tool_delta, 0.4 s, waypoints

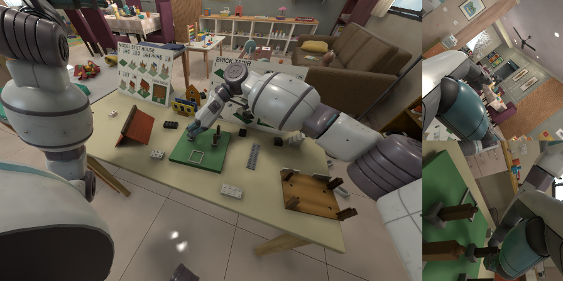R -77 385 402, -63 76 15, -36 -12 -93, 2, tips 20 44 153, 24 75 155, 9 56 79. L -370 18 559, 31 -4 95, 94 17 -30, 119, tips 21 13 152, 30 -130 154, 6 -130 154. Base. Head 34 48. Camera 456, 0 74 67, 100 0 0

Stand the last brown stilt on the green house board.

R500500500499500499514t501490500i499508500m500498510 L500500500
